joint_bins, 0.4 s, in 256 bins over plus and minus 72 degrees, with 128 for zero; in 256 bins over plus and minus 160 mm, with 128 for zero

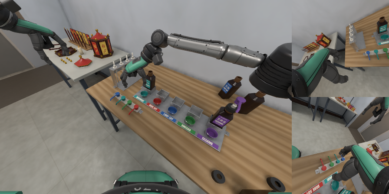R joints 99 25 -91 83 115 -59 -39, 499 53 208, 0 2 -100, -2 100 2, 74, tips 15 2 125, 24 91 126, 7 91 126, -10 40 66, -22 39 59. L joints 101 76 -72 98 87 -76 11, 525 366 334, 0 1 -100, -98 21 0, 67, tips 15 -6 125, 24 -87 125, 6 -88 125, -10 -40 66, -21 -39 60. Torso joints 264. Base. Head 0 41. Camera 128 0 517, 68 0 -74, 0 -100 0

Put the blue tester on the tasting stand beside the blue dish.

130 135 127 135 125 131 137 198 128 128 128 128 128 128 128 128 128 128 128 128 128 128 128 128 128 128 129 128 128 128 176 128 128 128 128 128 128 128 128 128 128 128 128 128 128 128 128 128 128 128 128 128
